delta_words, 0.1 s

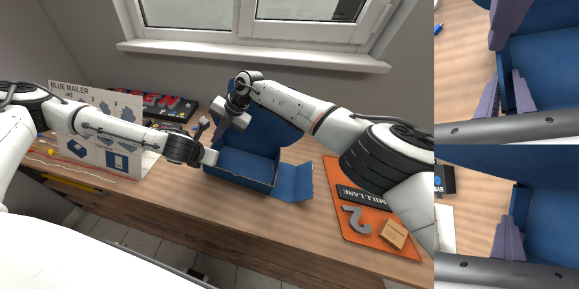R -10 406 430, -36 92 15, 85 39 -36, 0. L -24 455 383, 25 78 57, 92 0 -40, 21. Base. Camera 1276, 0 71 70, 100 0 0

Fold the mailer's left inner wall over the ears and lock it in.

R left 1 up 5 tipaway 0 L left 4 away 3 tipaway 0 close 7 B500500500
